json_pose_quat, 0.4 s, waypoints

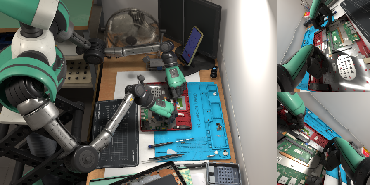R 512 -52 28, 7 0 -100, 100 -5 7, 0, tips 17 36 106, 18 58 108, 7 44 67, -10 42 60, -21 41 54. L 551 112 9, 0 -1 -100, -27 96 -1, 1, tips 18 -35 106, 18 -59 108, 6 -43 74, -10 -40 66, -21 -39 60. Base. Camera 439 -1183 1246, -2 73 -68, 100 -3 -6
{"right": {"position": [0.512, -0.052, 0.028], "rotation": [0.024, 0.724, 0.689, 0.024], "gripper": 0.000, "thumb": [0.017, 0.036, 0.106], "index": [0.018, 0.058, 0.108], "middle": [0.007, 0.044, 0.067], "ring": [-0.010, 0.042, 0.060], "little": [-0.021, 0.041, 0.054]}, "left": {"position": [0.551, 0.112, 0.009], "rotation": [0.001, -0.138, 0.990, -0.003], "gripper": 0.001, "thumb": [0.018, -0.035, 0.106], "index": [0.018, -0.059, 0.108], "middle": [0.006, -0.043, 0.074], "ring": [-0.010, -0.040, 0.066], "little": [-0.021, -0.039, 0.060]}, "base": [0.000, 0.000, 0.000]}

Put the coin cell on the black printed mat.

{"right": {"position": [0.503, -0.052, 0.050], "rotation": [0.022, 0.725, 0.688, 0.023], "thumb": [0.018, 0.038, 0.105], "index": [0.018, 0.056, 0.107], "little": [-0.021, 0.040, 0.054]}, "left": {"position": [0.550, 0.113, 0.005], "rotation": [-0.001, -0.137, 0.991, 0.000], "gripper": 0.002, "thumb": [0.018, -0.035, 0.107], "index": [0.018, -0.062, 0.109], "middle": [0.006, -0.043, 0.075], "ring": [-0.010, -0.040, 0.065]}}
